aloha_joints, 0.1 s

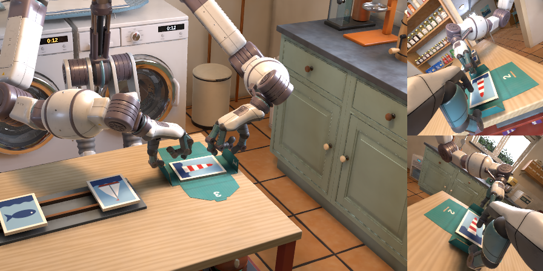R joints 50 23 -39 95 76 -75 -51, 629 32 48, 0 19 -98, -2 98 19, 33, tips 22 22 139, 23 96 141, 8 54 93. L joints 38 36 -19 97 82 -79 -59, 636 198 48, 3 -19 -98, -17 97 -20, 33, tips 23 -22 139, 23 -96 141, 8 -54 93. Torso joints 522. Base. Camera 2025 -499 937, -80 36 -47, 39 92 4
[0.667, 0.627, -0.334, 1.685, 1.440, -1.379, -1.024, 0.27, 0.023, -0.022, 0.139, 0.023, -0.096, 0.141, 0.008, -0.054, 0.093, 0.865, 0.410, -0.687, 1.655, 1.324, -1.302, -0.896, 0.27, 0.022, 0.022, 0.139, 0.023, 0.096, 0.141, 0.008, 0.054, 0.093, 0.522, 0.000, 0.000, 0.000]

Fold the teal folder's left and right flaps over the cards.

[0.665, 0.624, -0.332, 1.687, 1.442, -1.374, -1.023, 0.28, 0.024, -0.023, 0.139, 0.023, -0.096, 0.141, 0.008, -0.054, 0.093, 0.863, 0.406, -0.686, 1.653, 1.327, -1.297, -0.900, 0.28, 0.023, 0.021, 0.139, 0.023, 0.096, 0.141, 0.008, 0.054, 0.093, 0.521, 0.000, 0.000, 0.000]
